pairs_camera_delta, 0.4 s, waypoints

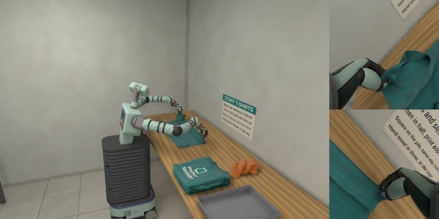R 372 254 2092, 6 94 33, 95 -15 26, 0, tips 13 39 102, 17 49 105, 3 46 103. L 173 33 2511, 13 93 33, -95 22 -24, 0, tips 15 -38 102, 19 -49 105, 4 -48 104. Base. Camera 960, -1 -95 -31

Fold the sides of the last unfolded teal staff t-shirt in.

R: position x=+0 y=+6 z=-1 rotation rx=+0.5 ry=+0.7 rz=-2.2 thumb thumb_x=+2 thumb_y=+12 thumb_z=-5 index index_x=-1 index_y=-13 index_z=-5 middle middle_x=+0 middle_y=-2 middle_z=-1 | L: position x=-8 y=+3 z=+2 rotation rx=+0.4 ry=+0.1 rz=-0.9 thumb thumb_x=+0 thumb_y=-13 thumb_z=-6 index index_x=-2 index_y=+12 index_z=-5 middle middle_x=-1 middle_y=+4 middle_z=-2 | base forward=+0 left=+0 turn_left=+0.0
